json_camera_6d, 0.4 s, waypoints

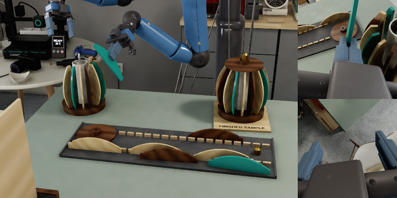R -365 -273 1786, 16 98 -10, -66 3 -75, 94. L -138 -154 1551, -32 71 -63, -79 16 58, 5. Base. Camera 1593, -2 -90 -43
{"right": {"position": [-0.365, -0.273, 1.786], "rotation": [0.730, -0.183, -0.659, -0.665, 0.035, -0.746], "gripper": 0.094}, "left": {"position": [-0.138, -0.154, 1.551], "rotation": [-0.518, -0.682, -0.516, -0.795, 0.161, 0.585], "gripper": 0.005}, "base": [0.000, 0.000, 0.000]}

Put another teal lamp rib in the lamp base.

{"right": {"position": [-0.365, -0.273, 1.786], "rotation": [0.730, -0.183, -0.659, -0.665, 0.035, -0.746], "gripper": 0.094}, "left": {"position": [-0.163, -0.181, 1.657], "rotation": [-0.206, -0.844, -0.495, -0.930, 0.013, 0.366], "gripper": 0.000}, "base": [0.000, 0.000, 0.000]}
